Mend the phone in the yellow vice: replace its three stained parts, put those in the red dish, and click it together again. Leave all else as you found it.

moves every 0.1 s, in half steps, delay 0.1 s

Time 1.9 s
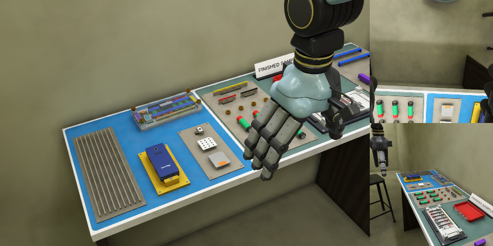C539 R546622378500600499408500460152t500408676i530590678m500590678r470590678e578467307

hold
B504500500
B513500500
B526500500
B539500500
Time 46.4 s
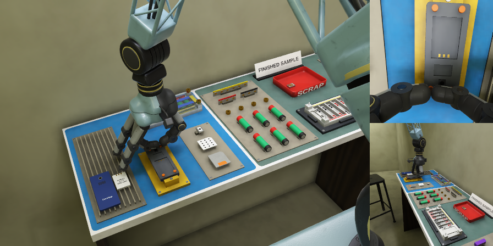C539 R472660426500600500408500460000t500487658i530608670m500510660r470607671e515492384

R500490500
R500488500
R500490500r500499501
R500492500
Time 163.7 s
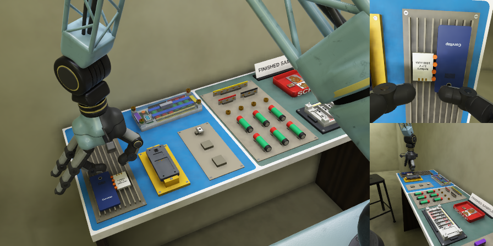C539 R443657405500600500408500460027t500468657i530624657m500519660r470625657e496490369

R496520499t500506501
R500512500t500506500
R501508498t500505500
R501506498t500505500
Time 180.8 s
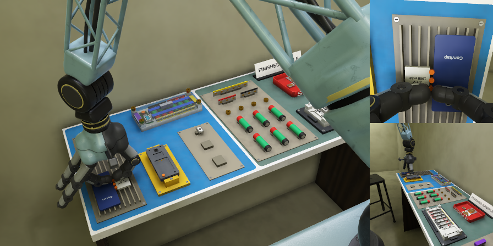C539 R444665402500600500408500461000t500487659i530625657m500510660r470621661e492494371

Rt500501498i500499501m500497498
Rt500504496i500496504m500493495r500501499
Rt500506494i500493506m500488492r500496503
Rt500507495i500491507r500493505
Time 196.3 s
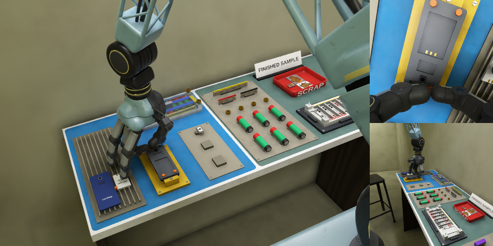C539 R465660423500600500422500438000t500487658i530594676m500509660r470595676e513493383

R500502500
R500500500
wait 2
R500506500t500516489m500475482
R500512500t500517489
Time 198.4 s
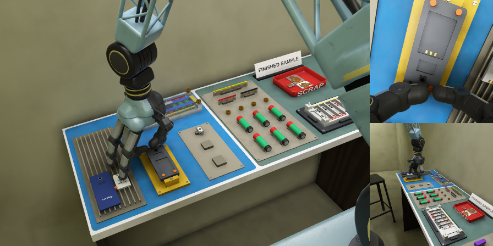C539 R465660423500600500422500438007t500483659i530608670m500514661r470606670e513493383

Rt500498499i500515489r500514490
Ri500509492r500511492
Ri500506494m500501499r500509493
Ri500504497r500506496
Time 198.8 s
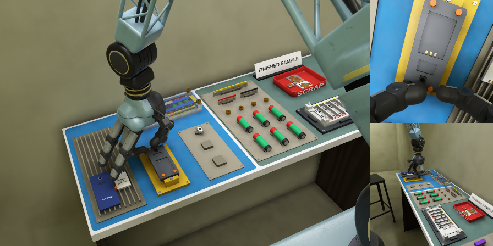C539 R465660423500600500422500438012t500481658i530621660m500516661r470621660e513493383

hold
hold
R501492498
R498484496r500501499
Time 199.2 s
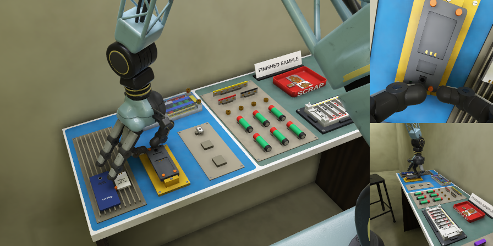C539 R465660423500600500422500438012t500482657i530625657m500517660r470624658e513493383

R487480480500502500500
R473484460500506500500
R455490436500510500500
R444496418500514500500
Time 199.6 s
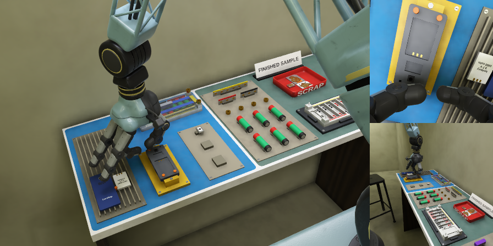C539 R461657418500600500420500440012t500482657i530624657m500517660r470623658e512490380

R439500412500516500500
R441502411500516500500
R453510432500516500500
R469520454500516500500
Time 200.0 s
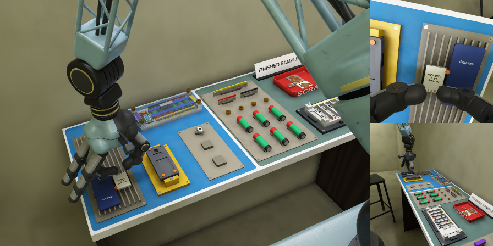C539 R449657400500600501414500450012t500482657i530624657m500517660r470623658e500488370

R487524478500516500500
R494520491500514500500
R498512499
R500506500499504502500
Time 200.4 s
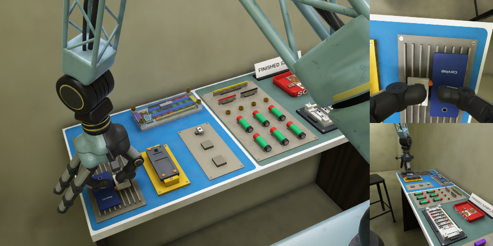C539 R446661395500600501409501459012t500482657i530624657m500517660r470623658e493490366

hold
R503500500500500500500
hold
hold
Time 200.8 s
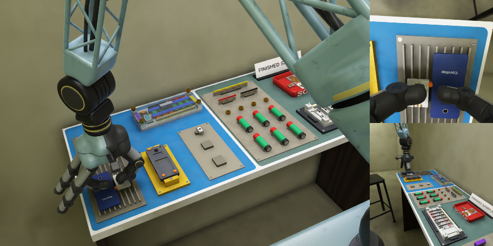C539 R446662395500600501408500460012t500482657i530624657m500517660r470623658e493490366

R502508501
R502514501498500499500
R499516502
R499510502
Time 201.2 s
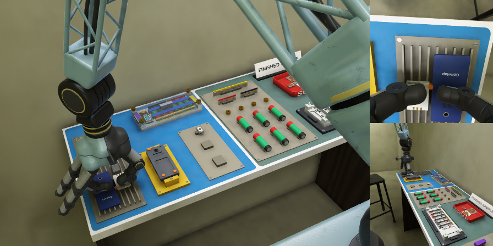C539 R446664396501600500408501460012t500482657i530624657m500517660r470623658e492491367

R500504500
hold
Rt500501500m500499500
Rt500505500m500495500
R500502500
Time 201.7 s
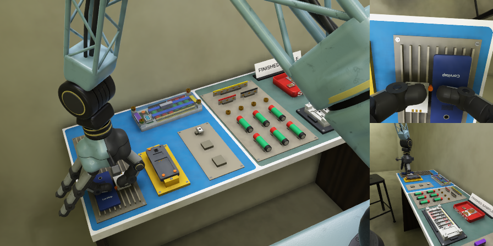C539 R446665396501600500408501460011t500482657i530624657m500516660r470623658e492492368

Rm500495500
Rt500503500m500495500
Rt500503500m500495500
Rt500503500m500496500
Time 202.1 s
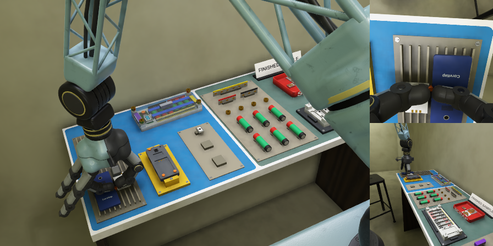C539 R446665396501600500408501460000t500487658i530624657m500510660r470623658e491493368

Rt500500499m500498498r500501499
Rt500503498i500496503m500494496r500498501
Rt500505496i500493506m500490494r500494505
Rt500506496i500493506m500489494r500492506
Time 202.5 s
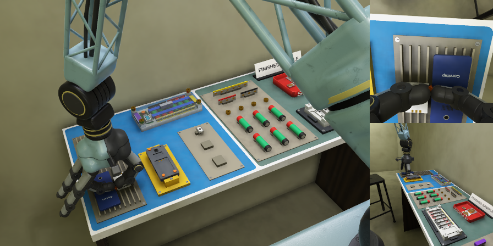C539 R446665396501600500408501460000t500486658i530622659m500510660r470620661e491493368

Rt500507496i500492506r500493505
Ri500492506r500496503
Ri500492506r500499501
Ri500492505
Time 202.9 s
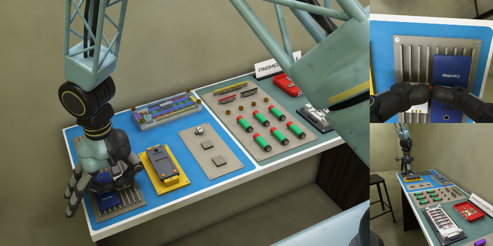C539 R446665396501600500408501460000t500486658i530613667m500510660r470608670e491493368

Ri500492505
hold
Ri500494503r500499500
R501494498
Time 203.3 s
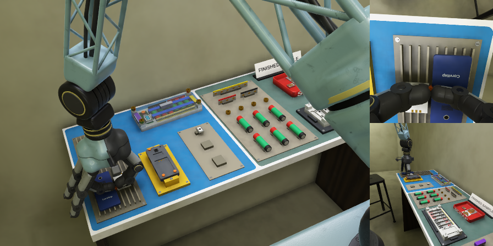C539 R446665396501600500408501460000t500486658i530604672m500510660r470609670e491493368

R501486498i500495502r500499501
R502474501i500495502r500495503
R502468504
R510468513i500496502r500498501
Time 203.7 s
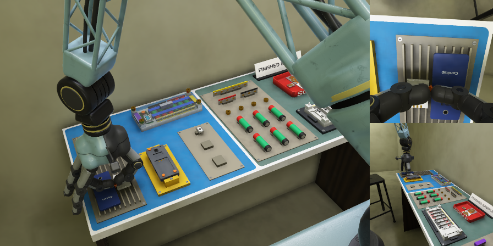C539 R446661396501600500408501460000t500486658i530597675m500509660r470605672e493491367

R524474525r500498501
R540482547
R554492565
R559500574
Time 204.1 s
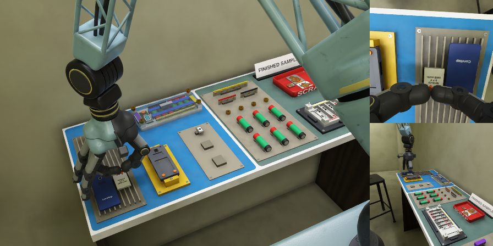C539 R452656403501600500408501460000t500486658i530594677m500509660r470602673e499487368

R560502573r500498501
R560500573
R559498572
R548500559
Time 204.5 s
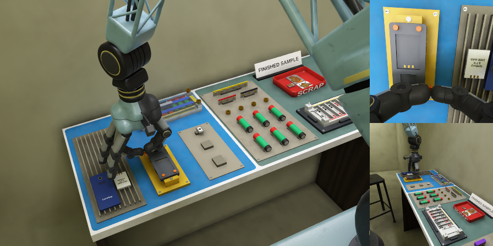C539 R465657418500600500408500460000t500486658i530594677m500509660r470601674e509489377

R533500542
R519502524
R512504514
R507504508
